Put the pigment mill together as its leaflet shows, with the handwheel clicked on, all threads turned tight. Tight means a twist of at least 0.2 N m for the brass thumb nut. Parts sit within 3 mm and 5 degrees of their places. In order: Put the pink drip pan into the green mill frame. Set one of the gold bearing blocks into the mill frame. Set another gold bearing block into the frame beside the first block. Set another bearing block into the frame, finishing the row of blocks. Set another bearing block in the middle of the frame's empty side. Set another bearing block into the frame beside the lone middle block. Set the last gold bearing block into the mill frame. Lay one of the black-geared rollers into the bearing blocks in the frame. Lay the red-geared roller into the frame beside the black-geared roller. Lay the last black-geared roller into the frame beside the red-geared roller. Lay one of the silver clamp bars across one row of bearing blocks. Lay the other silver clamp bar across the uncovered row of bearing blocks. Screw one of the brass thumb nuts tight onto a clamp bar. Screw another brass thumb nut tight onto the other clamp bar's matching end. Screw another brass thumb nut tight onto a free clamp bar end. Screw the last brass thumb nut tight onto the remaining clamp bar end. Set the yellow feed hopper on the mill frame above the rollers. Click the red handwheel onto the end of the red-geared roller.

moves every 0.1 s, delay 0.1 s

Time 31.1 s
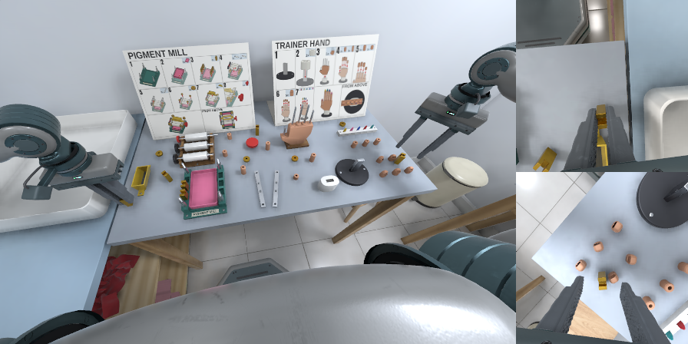C555 R627608346500600500430500571056e663551270 L405612304500600500403500476014e338537251

L551457523500503500500e528466559
L562460528500503500500e538464570
L570469531500504500500e545467575
L573479532e551472575
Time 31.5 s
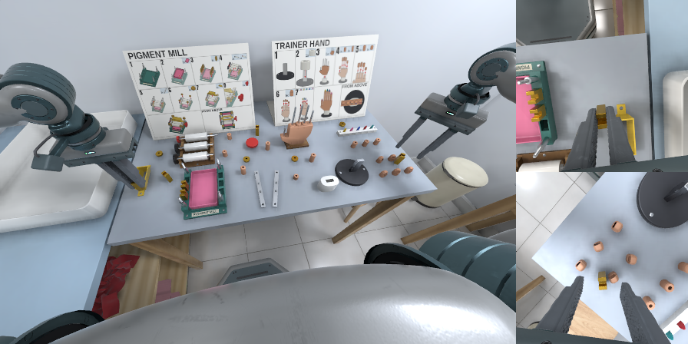C555 R627609346500600500430500571056e663551270 L421602312499600500402499479014e348526270

L567499529500503499500e551486569
L557518524500503499500
L538532516
L522536509
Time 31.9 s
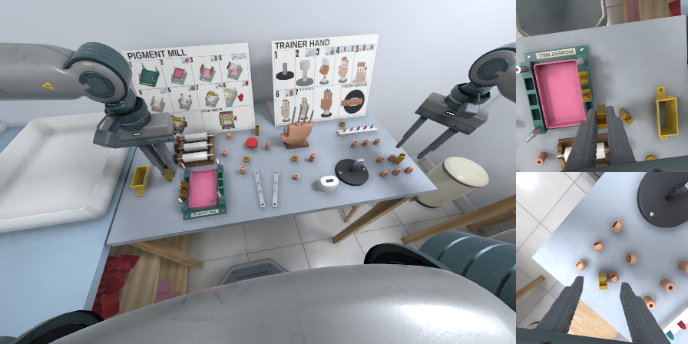C555 R627609346500600500430500571056e663551269 L440604320499600499402499482014e362524290

L509527503
hold
L500506499
hold
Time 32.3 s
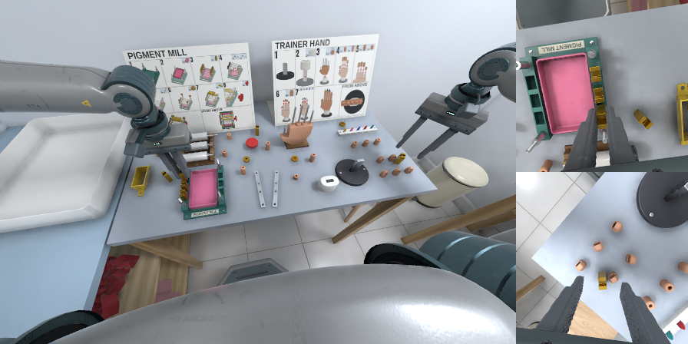C555 R627608346500600500430500571056e663551269 L442611321500600500402500483014e364528293

hold
L499500499
hold
L499501498
L499503498501500500500
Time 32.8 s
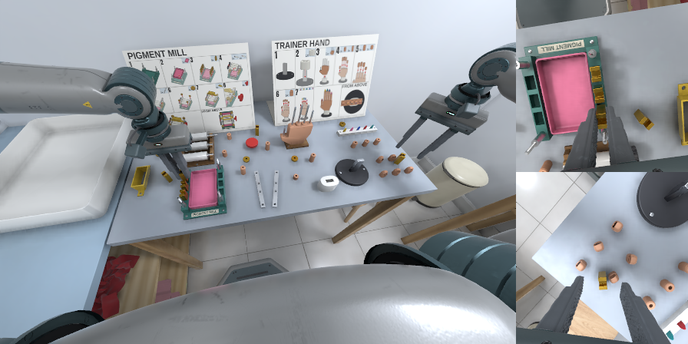C555 R627609346500600500430500571056e663551269 L442611321500600500402500483014e364528293

L499505499
L500506499
L500507499
L500507499
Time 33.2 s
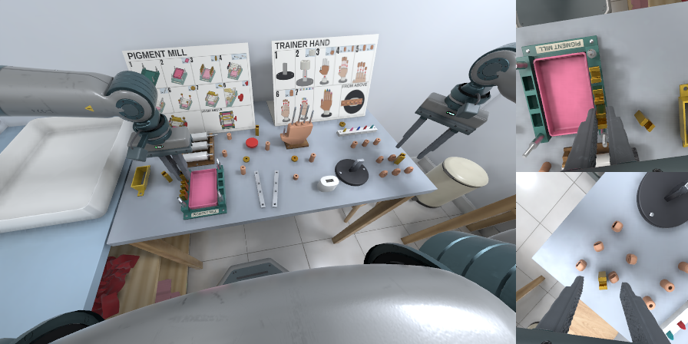C555 R627609346500600500430500571056e663551269 L442613321500600500402500482014e364529294

L499507499
L499507499
hold
hold
